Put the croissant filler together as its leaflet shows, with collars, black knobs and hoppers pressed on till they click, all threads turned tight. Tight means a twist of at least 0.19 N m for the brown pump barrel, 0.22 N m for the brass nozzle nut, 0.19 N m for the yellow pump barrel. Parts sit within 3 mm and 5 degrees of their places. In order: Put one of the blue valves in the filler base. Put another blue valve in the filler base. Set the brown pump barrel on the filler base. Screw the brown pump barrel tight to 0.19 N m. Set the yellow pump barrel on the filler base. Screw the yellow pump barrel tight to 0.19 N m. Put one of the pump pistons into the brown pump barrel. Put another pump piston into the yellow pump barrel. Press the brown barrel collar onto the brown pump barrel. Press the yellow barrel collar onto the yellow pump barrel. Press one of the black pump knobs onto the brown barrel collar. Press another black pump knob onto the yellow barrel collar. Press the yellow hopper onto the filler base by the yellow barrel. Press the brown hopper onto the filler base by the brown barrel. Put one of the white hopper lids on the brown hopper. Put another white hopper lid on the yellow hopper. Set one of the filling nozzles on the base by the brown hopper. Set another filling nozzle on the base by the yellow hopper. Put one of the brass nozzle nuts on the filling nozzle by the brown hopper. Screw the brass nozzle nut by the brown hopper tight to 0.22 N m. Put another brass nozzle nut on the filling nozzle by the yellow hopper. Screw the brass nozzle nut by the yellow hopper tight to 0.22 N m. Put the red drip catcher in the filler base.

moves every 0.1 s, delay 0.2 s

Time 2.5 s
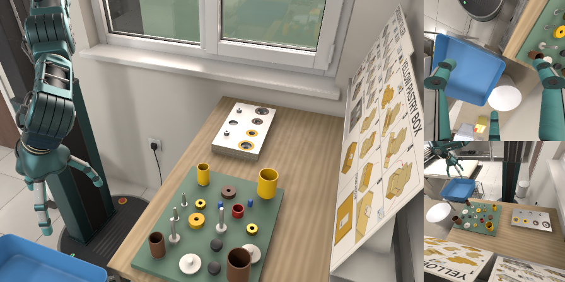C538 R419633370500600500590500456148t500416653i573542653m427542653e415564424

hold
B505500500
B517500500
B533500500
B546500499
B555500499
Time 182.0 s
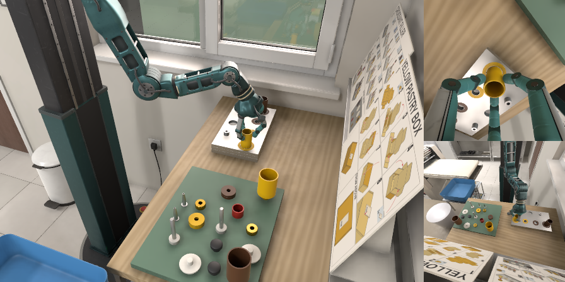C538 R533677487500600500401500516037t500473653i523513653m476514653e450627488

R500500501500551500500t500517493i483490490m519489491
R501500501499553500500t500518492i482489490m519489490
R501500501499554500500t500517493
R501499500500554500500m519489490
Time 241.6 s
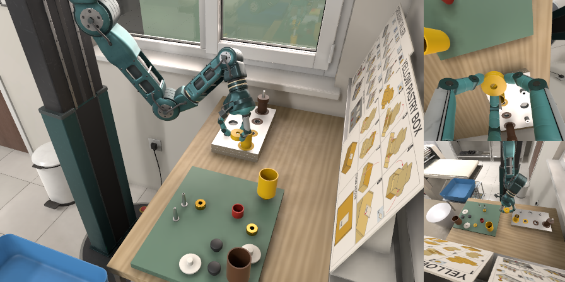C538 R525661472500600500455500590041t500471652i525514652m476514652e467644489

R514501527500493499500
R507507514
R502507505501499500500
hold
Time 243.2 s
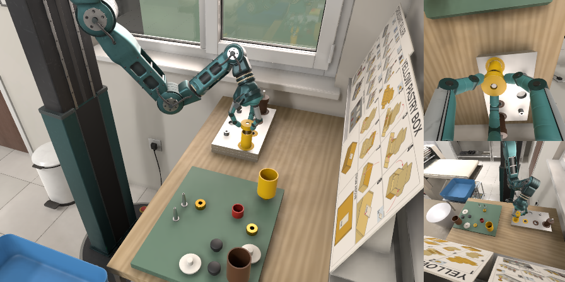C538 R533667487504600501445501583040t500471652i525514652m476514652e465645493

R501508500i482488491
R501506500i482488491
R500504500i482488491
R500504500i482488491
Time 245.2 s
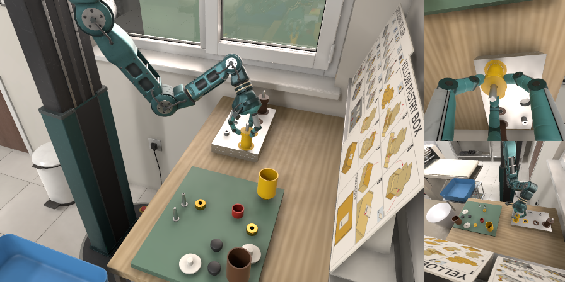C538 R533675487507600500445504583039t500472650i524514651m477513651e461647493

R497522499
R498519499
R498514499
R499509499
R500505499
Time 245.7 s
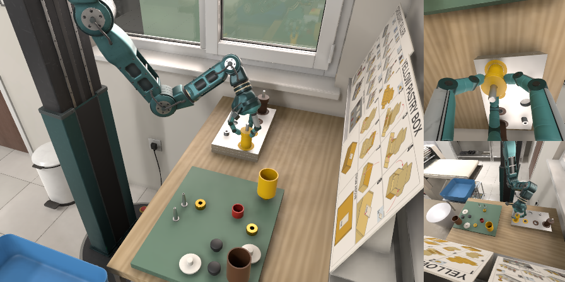C538 R533675487508600500445504583039t500472650i524514651m477513650e461647493

R500501499
R500498499
R501497498
hold
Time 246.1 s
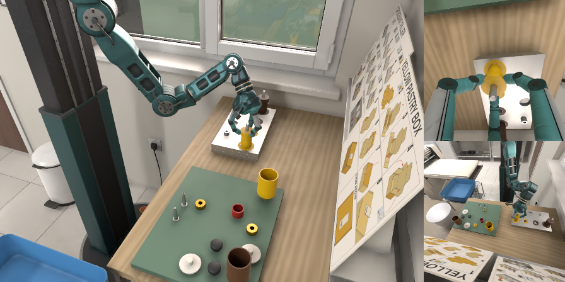C538 R533674487505600501445502583038t500472650i524514651m477513651e462647493

hold
R499500499
hold
hold
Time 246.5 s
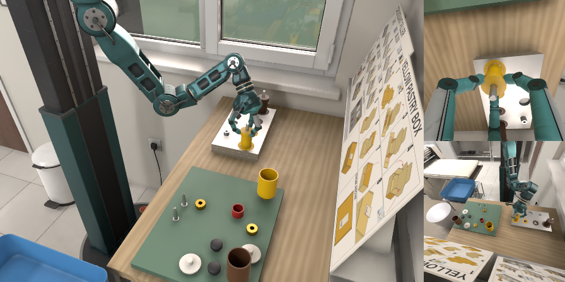C538 R533674487504600501445502583038t500472650i524514651m477513651e462647493

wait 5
R500499499t500524489i470483482m529483482
R501498499t500507498i490494497m510494497
Rt500499500i500500501m500500501
R500498498t500499500i501500500m499500500
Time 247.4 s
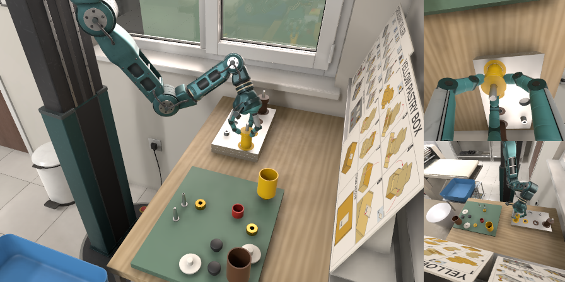C538 R533674487504600501445502583039t500471651i524514651m477513651e462646493

Rt500499499i501500499m499501499
Rt500498500i501501499m499501499
Rt500495500i505503499m495503499
Rt500494501i506504500m494504500
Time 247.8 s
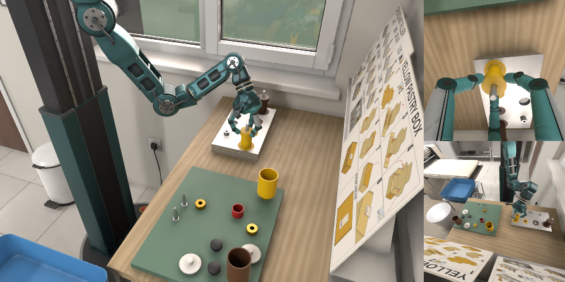C538 R533674487504600501445502583044t500469651i527515652m474515652e462646493

Rm494504500
R500499501t500497501i503502501m497502501
R500490500
R500478498t500499501
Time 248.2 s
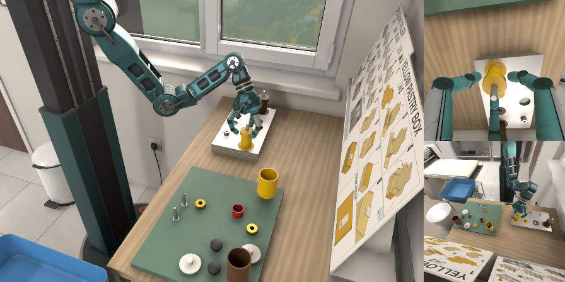C538 R533674487504600501445502583057t500464651i532519652m468519651e462646493

R500469486500501501500
R499466471500503501500
R498476456500504501500
R498489446500504500500
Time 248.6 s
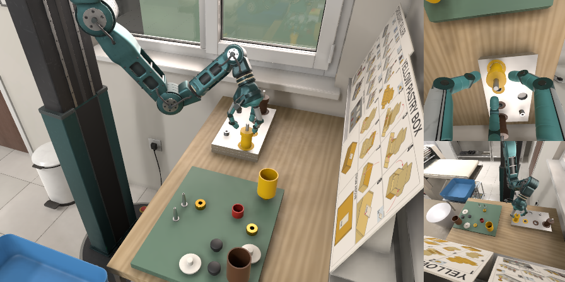C538 R533662481504600501446501584059t500462652i533519652m467519652e468643491

R497498441500504501500
R497499440500504501500
R496500441500504500500
R495500442499504500500
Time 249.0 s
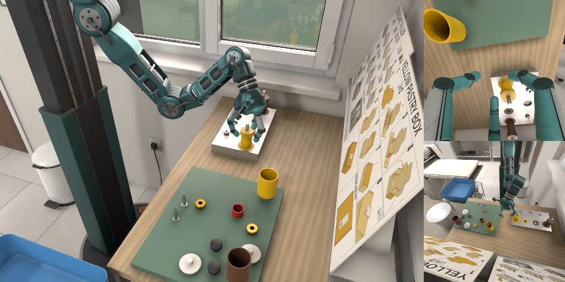C538 R531659458502600501451500587059t500462652i533519652m467519652e470642480

R492500443499504500500
R489500443499504500500
R486500443500505500500
R484500443500505501500
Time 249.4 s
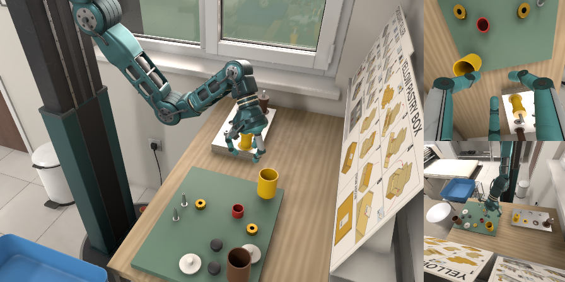C538 R529659436502600501455501590059t500462652i533519652m467519652e469641471

R481500445499505501500
R478500446499504500500
R475499447499504500500
R473499448499505500500
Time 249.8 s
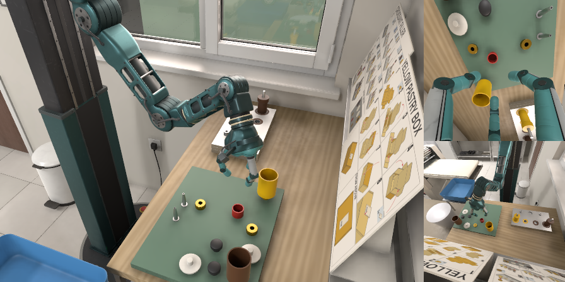C538 R521660413501600501462500592059t500462652i533519652m467519652e467638460

R473502449500505500500
R473506450500505500500
R478520459499504501500
R484538471
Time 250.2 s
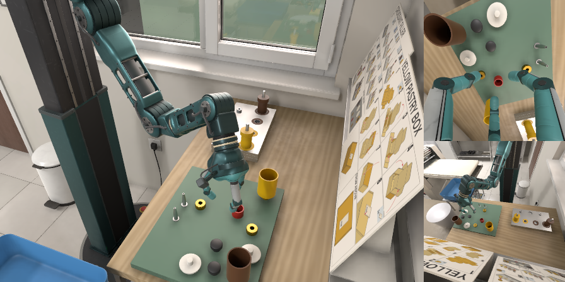C538 R510660391501600501468500595059t500462652i533519652m467519652e463636449

R491549485499501500500
R497551495
R500542500
R501529501499500501500
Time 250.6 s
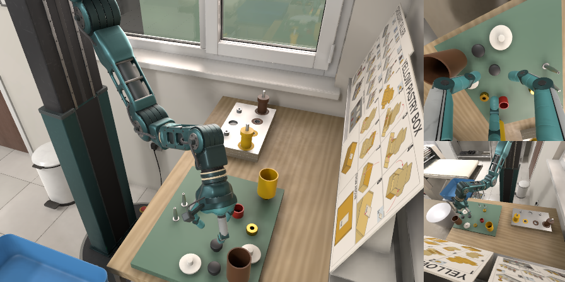C538 R504678380501600500471500596059t500462653i533519652m467519652e457637446

R501515501
R500506501500500500500
hold
hold
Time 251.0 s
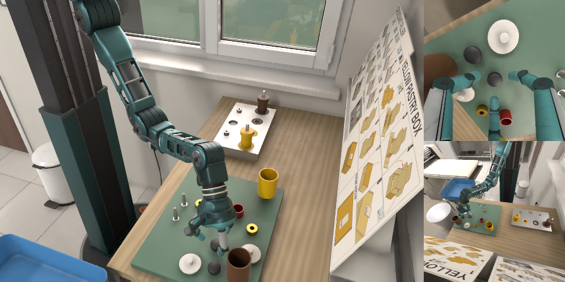C538 R504686380500600500471500596059t500462653i533519652m467519652e456638447

R500503501t500502500i499499500m501499500
R501507501t500505500i496498500m504498500
R501510501t500505500
R500511501t500505500i496498500m504498500
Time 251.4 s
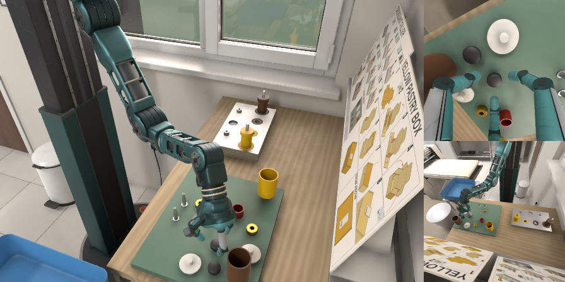C538 R504687381500600500471500596058t500463652i533519652m468519652e456639447

R500510500t500501500i499500500m501500500
R500507500t500510497i488493496m512493496
Rt500501500i498499500m501499500
Rt500508498i490494497m510494497
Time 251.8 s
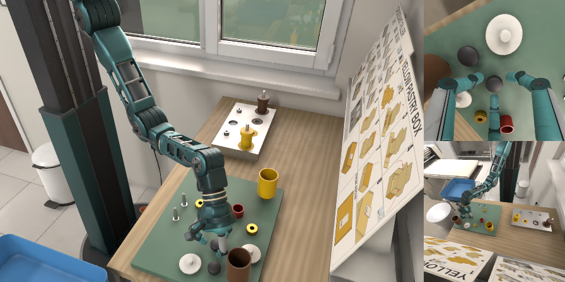C538 R504692381500600500471500596046t500470652i528516652m473516652e456639447

R500500500t500496502i503502502m496502502
Rt500497501
Rt500500501i502501502m498501502
Rt500504500i497498501m503498501
